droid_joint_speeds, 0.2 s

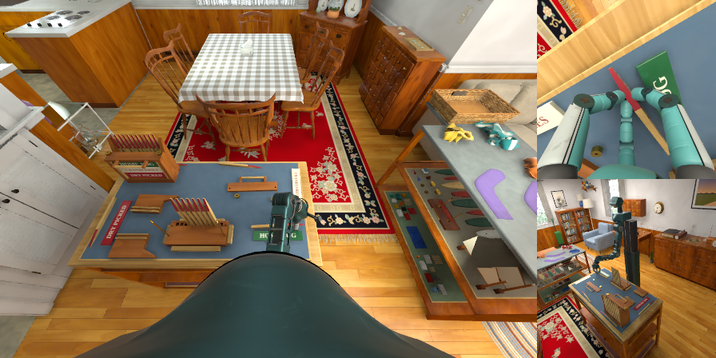R joints 8 7 95 -30 -79 -132, 444 -106 884, -5 0 -100, -53 84 3, 10, tips 0 -12 150, 15 9 153, -9 5 151. Torso joints 793. Base. Camera 104 1 1679, 59 1 -81, 1 -100 0

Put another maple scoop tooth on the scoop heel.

[-0.01, -0.01, 0.10, 0.00, -0.06, -0.02, 1.00, 0.000, 0.000, 0.000, 0.000, 0.000, 0.000, 0.000, 0.000, 0.000, 0.000, 0.000, 0.000, 0.00]
